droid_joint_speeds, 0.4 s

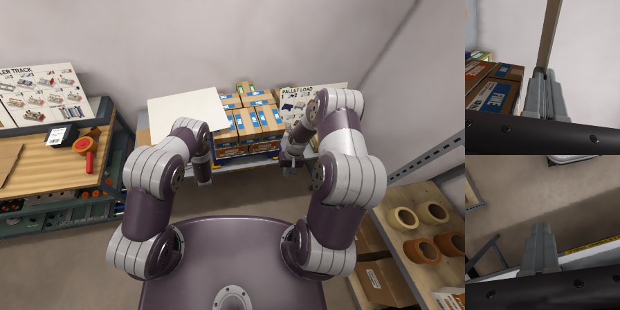R joints 8 35 40 87 -3 28 -6, 392 -242 233, -17 0 -99, 0 100 0, 0. L joints -16 52 49 86 33 -97 -86, 540 175 321, 96 28 0, 0 -1 100, 2. Torso joints 839. Base. Head 0 58. Camera 13 -1 1001, 53 0 -85, 0 -100 0

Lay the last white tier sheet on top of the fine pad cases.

[0.00, 0.00, 0.00, 0.00, 0.00, 0.00, 0.00, 1.00, -0.65, 0.13, -0.20, -0.24, 0.54, 0.27, -0.18, 1.00, 0.000, 0.000, 0.000, 0.000, 0.00, 0.00]
